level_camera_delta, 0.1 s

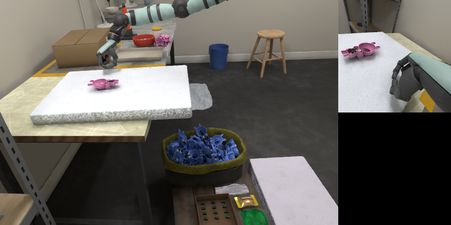R -313 429 1122, 14 95 -29, -90 0 -44, 0, tips 16 38 108, 21 51 110, 5 44 68, -11 41 60, -27 39 55. Base. Camera 1218, -4 52 85, 100 7 0

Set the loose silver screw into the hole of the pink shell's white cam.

R494495485505499504500t501502499i500497498m500500501r500500500l500500500
